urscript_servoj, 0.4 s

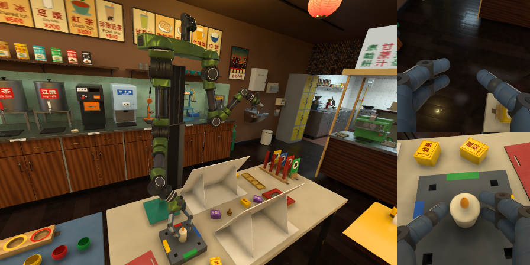R joints 39 1 66 65 -61 18, 530 -425 68, 71 -25 -66, -30 -95 4, 37, tips 0 -27 145, 12 26 147, -12 28 147. L joints 62 6 135 21 -80 99, 326 679 503, 9 81 -58, 99 -12 -1, 33, tips 0 25 145, 12 -25 146, -12 -25 146. Torso joints 817. Base. Camera 929 -825 722, -62 72 -31, 74 67 7
servoj([0.6787, 0.0168, 1.1583, 1.1333, -1.0626, 0.3108]) # right
rq_move(181) # right
set_thumb([0.000, -0.027, 0.145]) # right
set_index([0.012, 0.026, 0.147]) # right
set_middle([-0.012, 0.028, 0.147]) # right
servoj([1.0742, 0.1063, 2.3549, 0.3746, -1.4003, 1.7286]) # left
rq_move(187) # left
set_thumb([0.000, 0.025, 0.145]) # left
set_index([0.012, -0.025, 0.146]) # left
set_middle([-0.012, -0.025, 0.146]) # left
set_torso([0.817])
set_base([0.000, 0.000, 0.0000])

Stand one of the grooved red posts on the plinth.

servoj([0.6784, -0.0620, 1.4513, 1.0392, -1.1638, 0.5238]) # right
rq_move(158) # right
set_thumb([0.000, -0.033, 0.146]) # right
set_index([0.012, 0.032, 0.147]) # right
set_middle([-0.012, 0.032, 0.147]) # right
servoj([0.8391, -0.0420, 2.2196, 0.1990, -1.0701, 1.7829]) # left
rq_move(183) # left
set_thumb([0.000, 0.027, 0.146]) # left
set_index([0.012, -0.026, 0.147]) # left
set_middle([-0.012, -0.026, 0.147]) # left
